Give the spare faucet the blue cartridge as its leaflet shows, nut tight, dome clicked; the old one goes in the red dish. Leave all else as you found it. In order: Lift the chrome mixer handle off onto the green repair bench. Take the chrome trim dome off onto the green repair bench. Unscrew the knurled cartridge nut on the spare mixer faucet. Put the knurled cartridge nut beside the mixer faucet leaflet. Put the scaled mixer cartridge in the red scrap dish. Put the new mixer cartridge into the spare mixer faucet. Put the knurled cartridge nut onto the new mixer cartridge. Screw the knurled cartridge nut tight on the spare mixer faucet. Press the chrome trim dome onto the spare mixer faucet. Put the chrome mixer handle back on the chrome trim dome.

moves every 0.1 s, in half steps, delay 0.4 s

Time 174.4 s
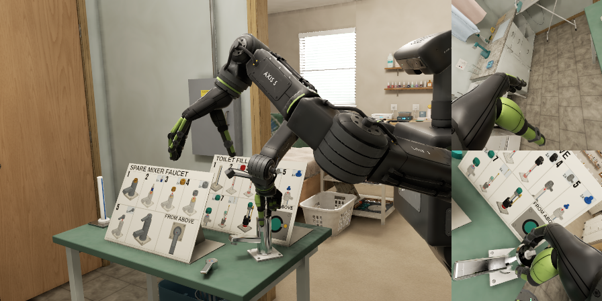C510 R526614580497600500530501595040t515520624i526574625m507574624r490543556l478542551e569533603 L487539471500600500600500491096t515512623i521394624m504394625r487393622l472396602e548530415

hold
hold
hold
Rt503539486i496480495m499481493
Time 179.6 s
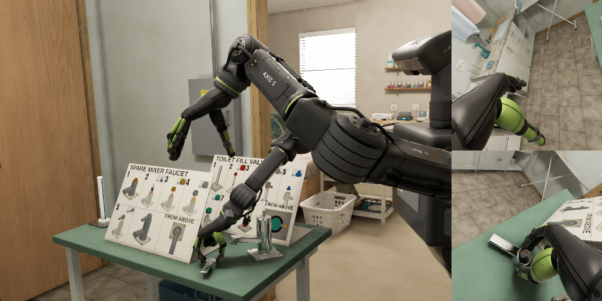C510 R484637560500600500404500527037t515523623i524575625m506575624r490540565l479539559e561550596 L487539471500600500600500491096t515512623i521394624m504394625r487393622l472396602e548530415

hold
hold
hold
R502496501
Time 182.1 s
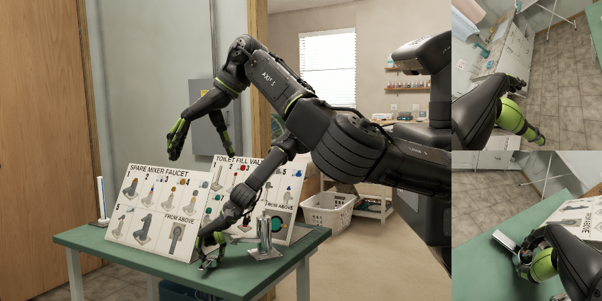C510 R484634560501600500404501527030t515524624i524570625m506569625r490540562l479540556e561549597 L487539471501600500600499491096t515512623i521394624m504394625r487393622l472396602e548530415

R603416548500558497500e550444533
R618440555500564497500r500501498l500501498e552456534
R626466561501570498500e550476537
R613494555501566498500e535496530
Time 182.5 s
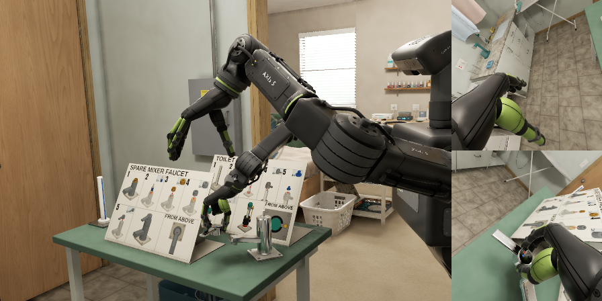C510 R491609564499600500411499546030t515524624i523570625m505568625r490540559l479540554e568535602 L487539471501600500600500491096t515512623i521394624m504394625r487393622l472396602e548530415

R586518541500558497500t500522494r499502499e516506516
R553524525500542497500
R522512510502520497500
R506504502502506497500
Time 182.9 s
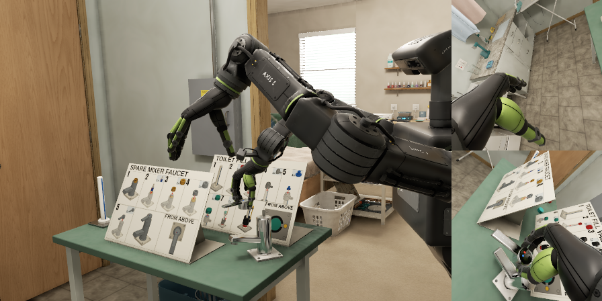C510 R515595575499600500441500581030t515524624i523570625m505568625r490542556l478542551e580526611 L487539471501600500600500490096t515512623i521394624m504394625r487393622l472396602e548530415

hold
R504498498
R503498500500496500500
R501498498497492500500
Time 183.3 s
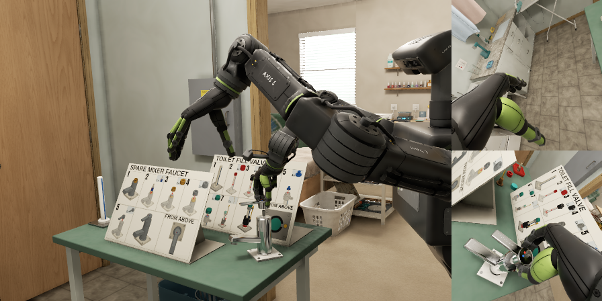C510 R527599581499600500467500595030t514524624i523569625m505569625r490543555l478542551e583527613 L487539472501600500600500491096t515512623i521394624m504394625r487393622l472396602e548530415

R500504497497490500500
R500510497500492500500
R501518498500496500500
R501520498
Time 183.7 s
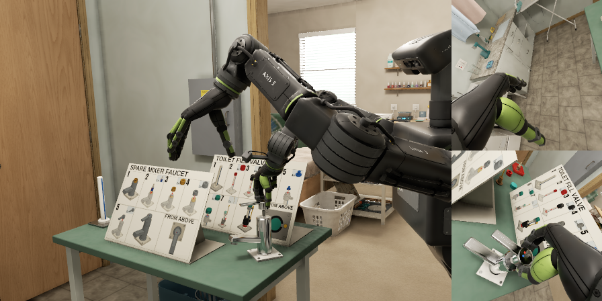C510 R527599581500600500467500594030t514524624i523569625m505569625r490543555l478542551e582527613 L487539471500600500600500491096t515512623i521394624m504394625r487393622l472396602e548530415

R503520500
R504518498
R504512498
R503506500
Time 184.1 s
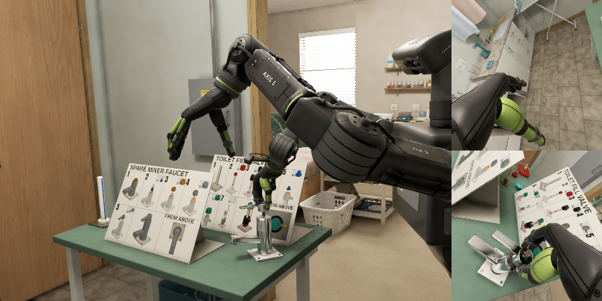C510 R526601581500600499462501592030t514524624i523569625m505569625r490543555l478542551e583528614 L487539471500600500600500491096t515512623i521394624m504394625r487393622l472396602e548530415

hold
hold
hold
Rt500511498i500494499m500494498
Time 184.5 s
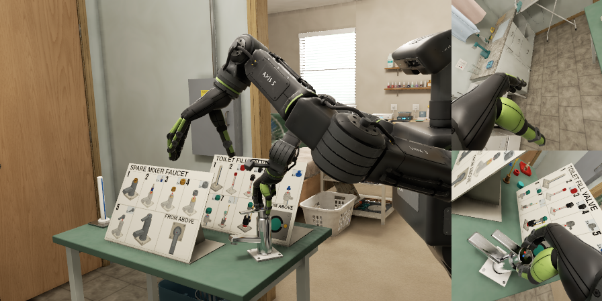C510 R526605581500600499462501592030t514524624i523569625m505569625r490543555l478542551e582530614 L487539471500600500600500491096t515512623i521394624m504394625r487393622l472396602e548530415

Rt501500500i500500501m500499500
Rt500498500i500502500m500502500
Rt500496500i499504500m500504500
Rt500491500i500511500m500512500r500499502l500499501
Rt500478500i500523500m500523500r501496503l501497503
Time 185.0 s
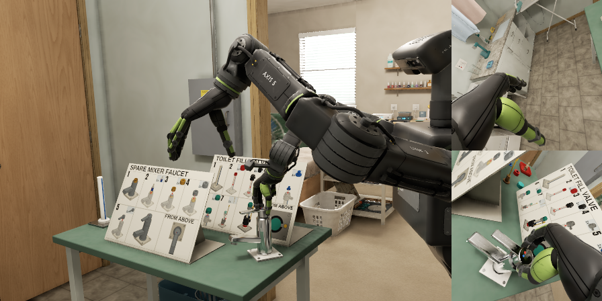C510 R526605581500600499462501592031t514523624i524569625m505569625r490543555l478542551e582530614 L487539471500600500600500491096t515512623i521394624m504394625r487393622l472396602e548530415

Rm501520500r500499505l500499504
R501496498t501487500r500499504l501499503
Rt501496500i500503500r500500506l500501504
Rr500499505l501499504
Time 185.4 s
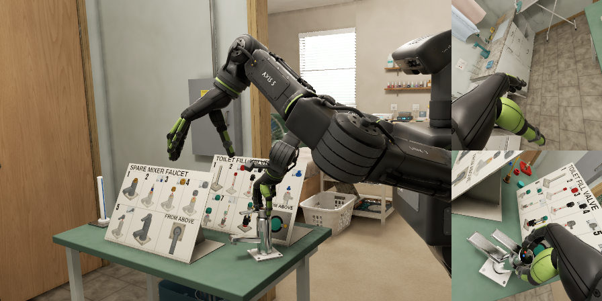C510 R526606581500600499462501592047t514516624i523578626m505578626r490542557l478541551e582531614 L487539472501600500600499491096t515512623i521394624m504394625r487393622l472396602e548530415

Rr500500504l501499504
R503496500l500500502
R503478500r500500501l500500501
R503450500
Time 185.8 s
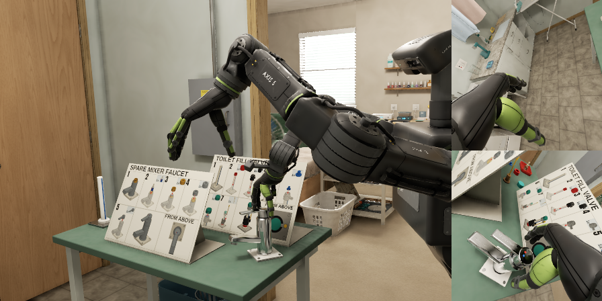C510 R526606581500600499462501592081t515499625i524595625m506594625r490541562l478540556e581530614 L487539471500600500600500491096t515512623i521394624m504394625r487393622l472396602e548530415

R508418496
R520396492e530456502
R548396487e541454504
R586414477
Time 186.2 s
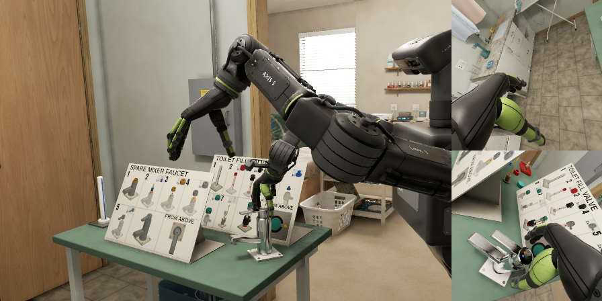C510 R526603581500600499462501592080t515499625i524595626m506594625r490540566l478539559e583529614 L487539471501600500600500491096t515512623i521394624m504394625r487393622l472396602e548530415

R599450474
R583492480501500498500
R551514487501500498500
R522512493
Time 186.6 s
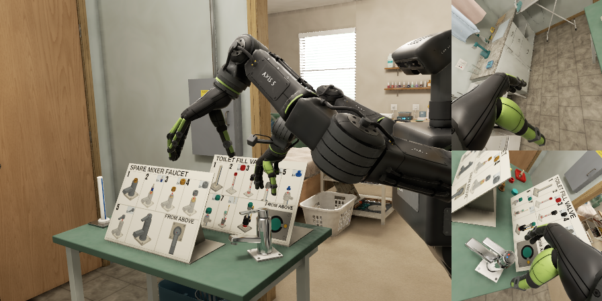C510 R531585579500600499462501592080t515499625i524595626m506594625r490540566l478539560e589522615 L487539471501600500600499491096t515512623i521394624m504394625r487393622l472396602e548530415

hold
hold
hold
hold
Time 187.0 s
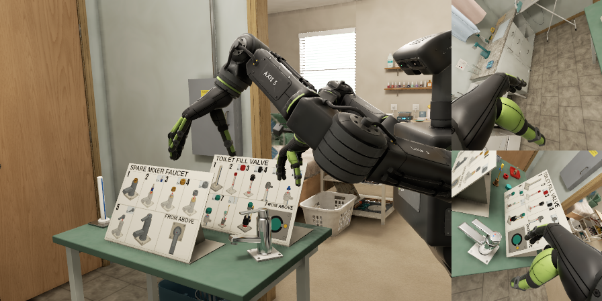C510 R548580575499600500461500592080t515499625i524595626m506594625r490540566l478539560e595520617 L487539471500600500600500491096t515512623i521394624m504394625r487393622l472396602e548530415

hold
R504498498
R502500497
hold
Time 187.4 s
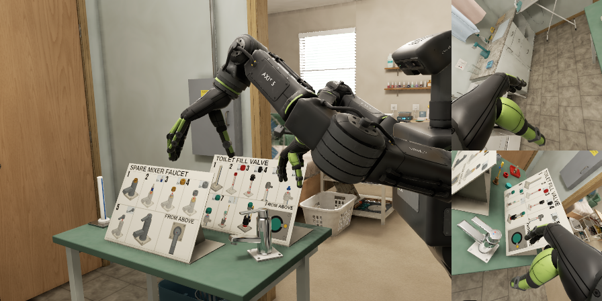C510 R548581575500600500462500592080t515499625i524595626m506594625r490540566l478539560e595520617 L487539471501600500600500491096t515512623i521394624m504394625r487393622l472396602e548530415

hold
hold
hold
hold
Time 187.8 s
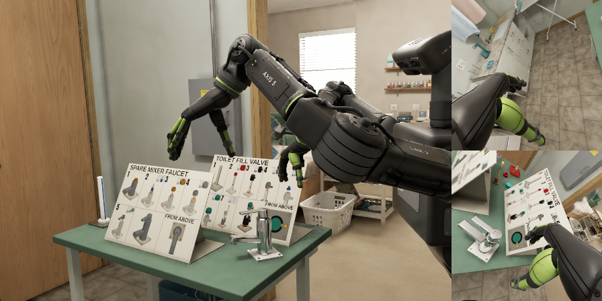C510 R548581575500600500461500592080t515499625i524595626m506594625r490540566l478539560e595520617 L487539471500600500600500491096t515512623i521394624m504394625r487393622l472396602e548530415

hold
hold
hold
hold
